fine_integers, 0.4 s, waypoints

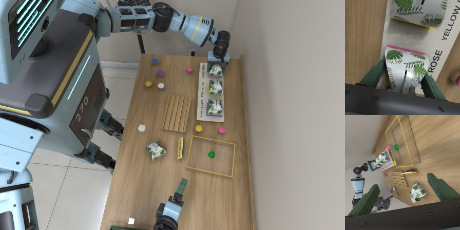R 472 -242 987, 17 80 -58, -11 -56 -82, 100. L 558 465 839, 0 -1 -100, -100 -8 0, 70. Base. Camera 483 -328 1735, -11 46 -88, 98 18 -3
47167,-24158,98710,-21750,2220,-1273,10020,55751,46456,83853,23024,-21296,45,6989,0,0,0

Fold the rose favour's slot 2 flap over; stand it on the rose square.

47163,-24165,98734,-21747,2216,-1277,10020,55787,46446,83369,23052,-21210,117,8643,11,-6,0
